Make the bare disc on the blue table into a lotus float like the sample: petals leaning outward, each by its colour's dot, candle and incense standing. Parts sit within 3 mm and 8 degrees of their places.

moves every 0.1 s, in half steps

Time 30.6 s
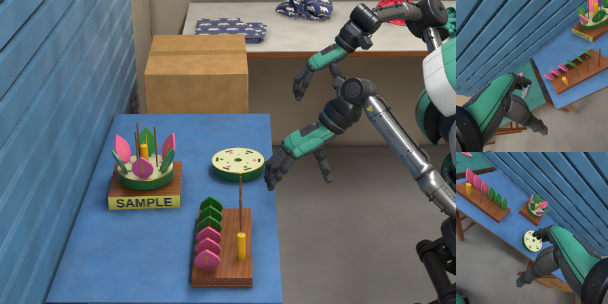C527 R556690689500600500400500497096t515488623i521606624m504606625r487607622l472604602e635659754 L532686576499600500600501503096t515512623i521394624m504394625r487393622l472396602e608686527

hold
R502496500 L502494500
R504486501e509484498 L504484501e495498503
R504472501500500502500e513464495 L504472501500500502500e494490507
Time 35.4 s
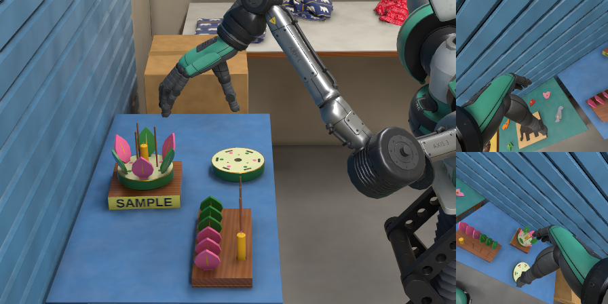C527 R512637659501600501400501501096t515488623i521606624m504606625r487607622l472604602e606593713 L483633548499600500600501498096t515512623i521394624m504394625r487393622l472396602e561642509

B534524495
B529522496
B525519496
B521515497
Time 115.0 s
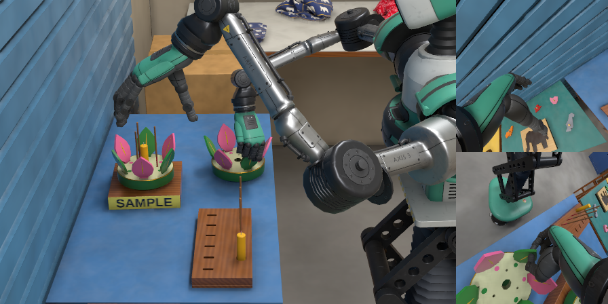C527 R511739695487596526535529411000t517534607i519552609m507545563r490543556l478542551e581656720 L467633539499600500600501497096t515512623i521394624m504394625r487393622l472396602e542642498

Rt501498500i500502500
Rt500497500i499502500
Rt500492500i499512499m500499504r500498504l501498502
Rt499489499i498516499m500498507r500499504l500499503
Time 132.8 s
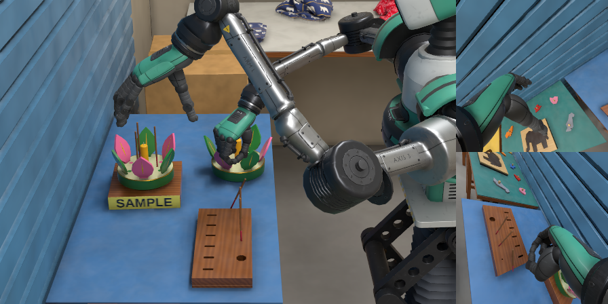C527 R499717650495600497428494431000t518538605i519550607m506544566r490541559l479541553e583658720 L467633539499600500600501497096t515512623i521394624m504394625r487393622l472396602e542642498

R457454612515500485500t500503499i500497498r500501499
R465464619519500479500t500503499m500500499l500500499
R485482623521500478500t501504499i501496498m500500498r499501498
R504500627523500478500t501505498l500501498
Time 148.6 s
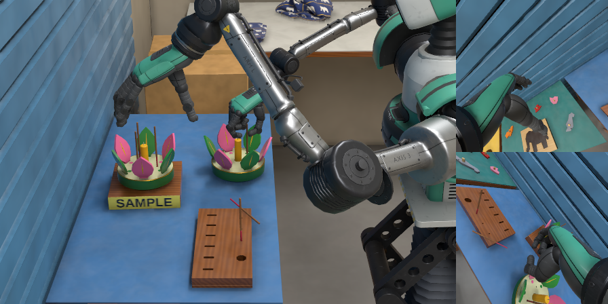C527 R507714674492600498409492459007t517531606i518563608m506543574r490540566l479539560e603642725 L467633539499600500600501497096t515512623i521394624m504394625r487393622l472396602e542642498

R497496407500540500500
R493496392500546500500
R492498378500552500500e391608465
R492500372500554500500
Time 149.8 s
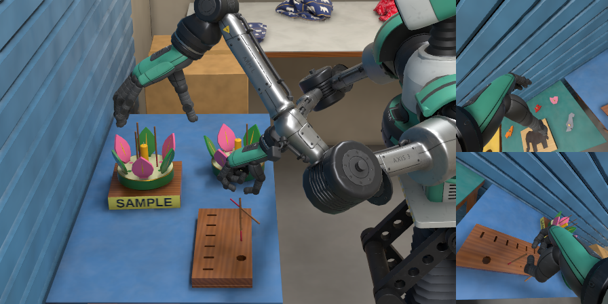C527 R503721618492600504404492528007t517531606i518563608m506543574r490540566l479539560e557686690 L467633539499600500600501497096t515512623i521394624m504394625r487393622l472396602e542642498

hold
R500502500
hold
hold
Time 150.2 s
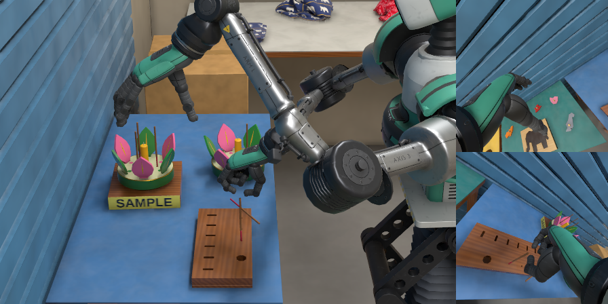C527 R503722618492600504404492528007t517531606i518563608m506543574r490540566l479539560e557687690 L467633539499600500600501497096t515512623i521394624m504394625r487393622l472396602e542642498

hold
R500520500498500500500
R498540498
R498542498
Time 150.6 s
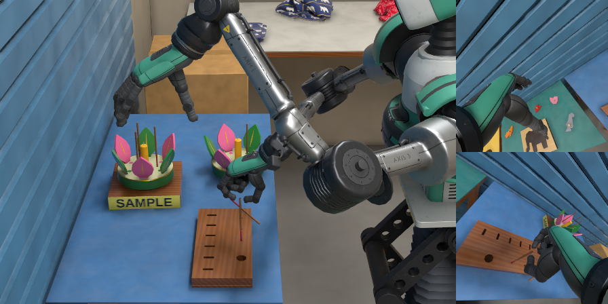C527 R503727618493600503404492528007t517531606i518563608m506543574r490540566l479539560e558688690 L467633539499600500600501497096t515512623i521394624m504394625r487393622l472396602e542642498

R498530500
R500520500
R500510500
hold
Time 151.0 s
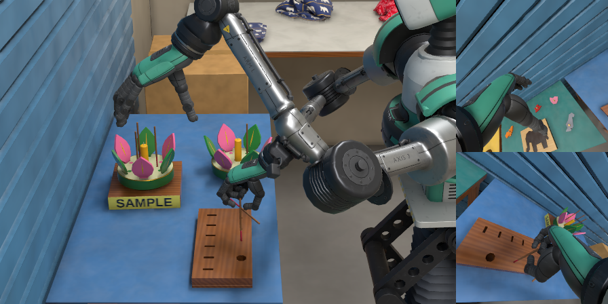C527 R503731618492600503404492528007t517531606i518563608m506543574r490540566l479539560e560689690 L467633539499600500600501497096t515512623i521394624m504394625r487393622l472396602e542642498

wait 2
Rt500505500i500495500
hold
Ri500495500
Ri500495500
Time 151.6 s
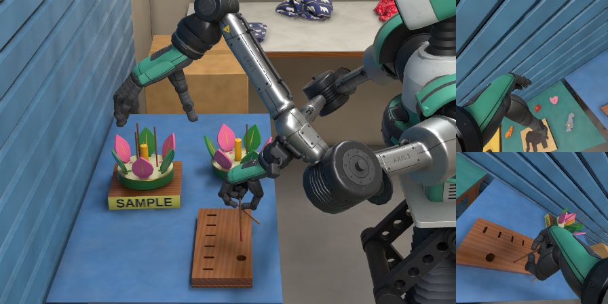C527 R503731618492600503404492528000t517536606i518559608m506543574r490540566l479539560e559689690 L467633539499600500600501497096t515512623i521394624m504394625r487393622l472396602e542642498

Rt500501500i501495500
Rt500501500i501495500
Rt500502500i501495500
Rt500503500
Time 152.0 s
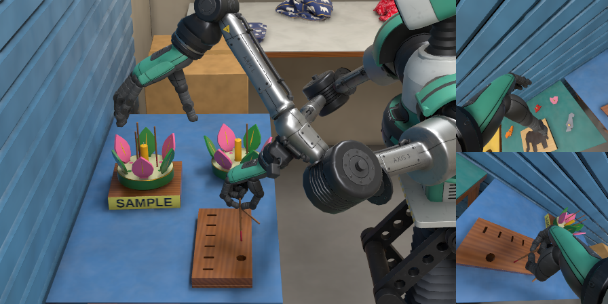C527 R503731618492600503404492528000t517537607i519553609m506543574r490540566l479539560e559689690 L467633539499600500600501497096t515512623i521394624m504394625r487393622l472396602e542642498

Rt500500499i500499499
Rt501503498i501497497m500501498r500500498l500501498
Rt501505496i501495495m500500497r500500497l501500497
Ri501495497m500500497l501500497
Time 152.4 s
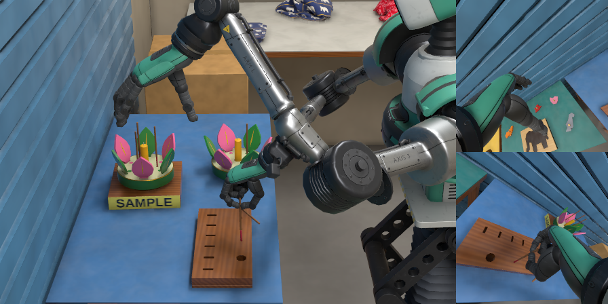C527 R503731618492600503404492528000t518537605i520553607m506543572r490540564l479539557e559689690 L467633539499600500600501497096t515512623i521394624m504394625r487393622l472396602e542642498

Rt501506498i501494498m500500497r500500497l501500497
Rm500500497r500500497
Rm500500497l500500498
Rt501506497m500500497r500501497l500500498
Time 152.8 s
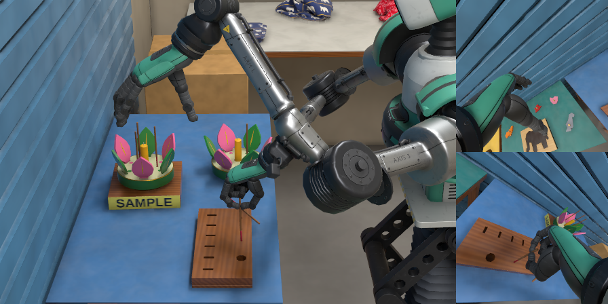C527 R503731618492600503404492528000t518537606i521552608m506543568r490540561l479539555e559689690 L467633539499600500600501497096t515512623i521394624m504394625r487393622l472396602e542642498

hold
R500496500i499494496m500500497r500501497l500501498
R500488500
R502476500
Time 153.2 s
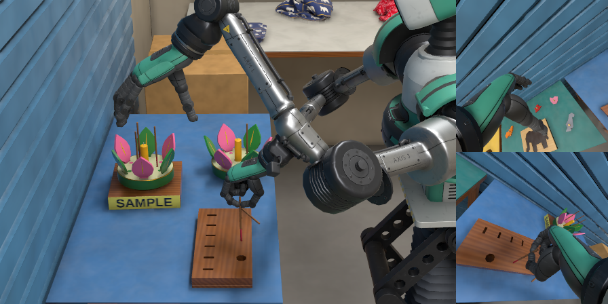C527 R503729618492600503404492528000t518537606i519552608m506543565r490541558l479540553e559689690 L467633539499600500600501497096t515512623i521394624m504394625r487393622l472396602e542642498

R502466500m500501498r500501498l500501499
R500456510500500498500e490480510
R496444528499496496500
R494438558499492494500m500501499r500502499l500501499
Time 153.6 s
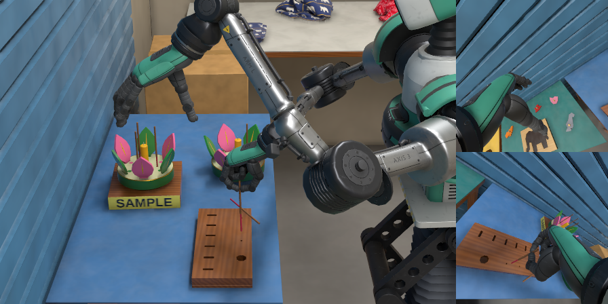C527 R503719621494600502404494526000t518537606i519552608m506544563r490542556l478541552e558685693 L467633539499600500600501497096t515512623i521394624m504394625r487393622l472396602e542642498

R496438587498486489500
R496446611497480487500
R495462625495476483500
R490478631496474481500e583416582
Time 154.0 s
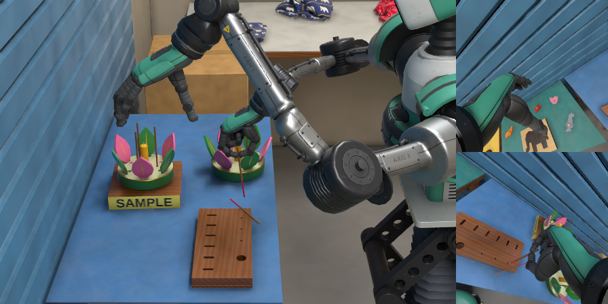C527 R502710645505600500401505511000t518537606i519552608m506545562r490543556l478542551e570672711 L467633539499600500600501497096t515512623i521394624m504394625r487393622l472396602e542642498

R481492631498472479500
R473502631498470479500
R467510630500472480500
R463514629502474482500
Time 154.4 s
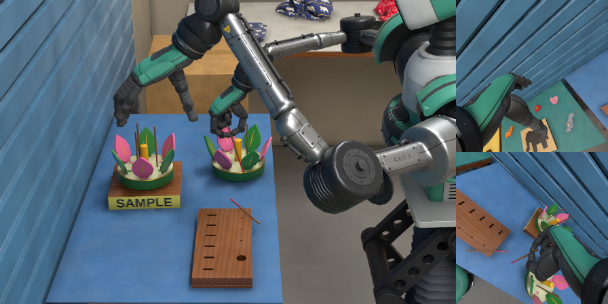C527 R497711673520598502402520491000t518537606i519552608m506545562r490543556l478542551e583660720 L467633539499600500600501497096t515512623i521394624m504394625r487393622l472396602e542642498

R459518628502476482500
R458522624503480486500
R459524620502484490500
R464528607
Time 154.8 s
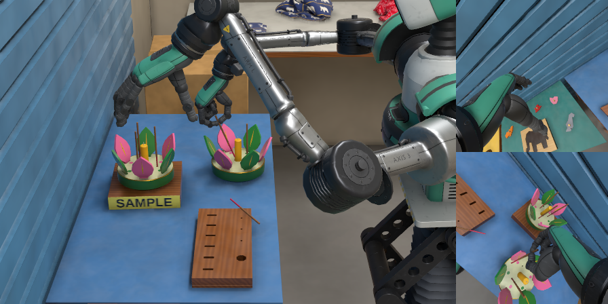C527 R489715699529595505407530478000t518537606i519552608m506545562r490543556l478542551e580661719 L467633539499600500600501497096t515512623i521394624m504394625r487393622l472396602e542642498

R470534588502496498500
R480534559
R490530529
R496524507
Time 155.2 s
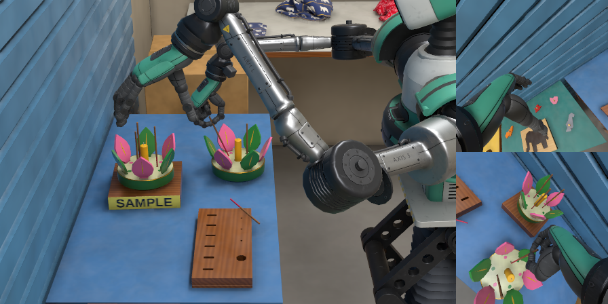C527 R485722710530595506407530478000t518537606i519552608m506545562r490543556l478542551e577664717 L467633539499600500600501497096t515512623i521394624m504394625r487393622l472396602e542642498

R500514498
R500506498
hold
hold
hold
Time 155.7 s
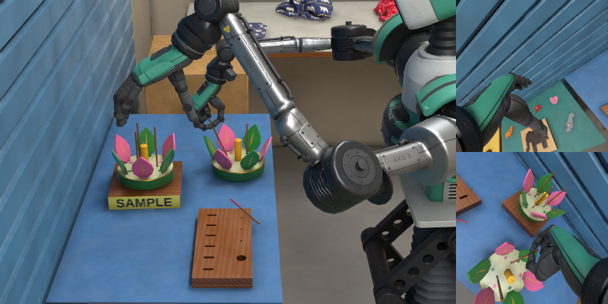C527 R485724710529595506407530478000t518537606i519552608m506545562r490543556l478542551e577664717 L467633539499600500600501497096t515512623i521394624m504394625r487393622l472396602e542642498

R500504500502500500500
R500508498
R500508498
R500506498
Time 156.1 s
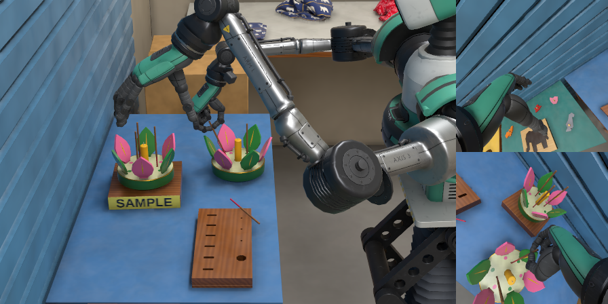C527 R485725710529595507407530478000t518537606i519552608m506545562r490543556l478542551e577665717 L467633539499600500600501497096t515512623i521394624m504394625r487393622l472396602e542642498

hold
hold
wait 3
R498502502502500500500
R498504502
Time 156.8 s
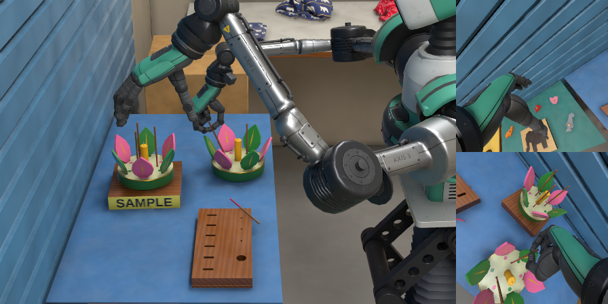C527 R485726710529595508407530478000t518537606i519552608m506545562r490543556l478542551e576665716 L467633539499600500600501497096t515512623i521394624m504394625r487393622l472396602e542642498

R500506500
R500506502
R498504502
R498502500500498502500
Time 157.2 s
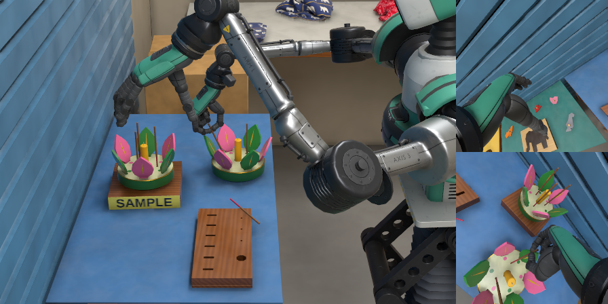C527 R485727710529595508407530478000t518537606i519552608m506545562r490543556l478542551e576666716 L467633539499600500600501497096t515512623i521394624m504394625r487393622l472396602e542642498

R498500500
R500498500499500506500
R510496502495500515500
R521494506493500523500
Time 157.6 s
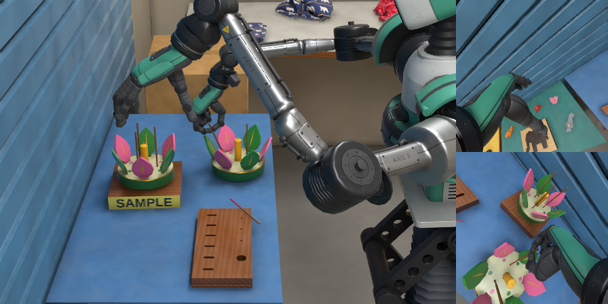C527 R486727710522597506405523477000t518537606i519552608m506545562r490543556l478542551e579665718 L467633539499600500600501497096t515512623i521394624m504394625r487393622l472396602e542642498

R531494508492500529500
R533494507492500531500
R525496505493500523500
R514500503495500513500
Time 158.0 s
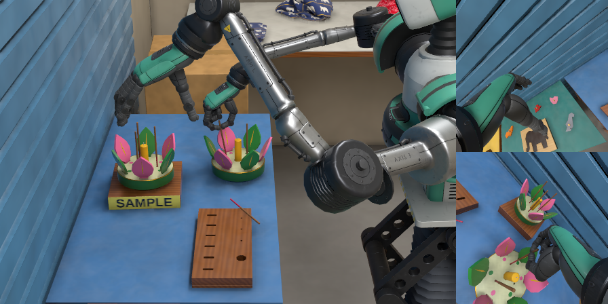C527 R491726711503600502403504476000t518537606i519552608m506545562r490543556l478542551e592656723 L468632539499600500600501497096t515512623i521394624m504394625r487393622l472396602e542642498

hold
hold
R500500500
hold
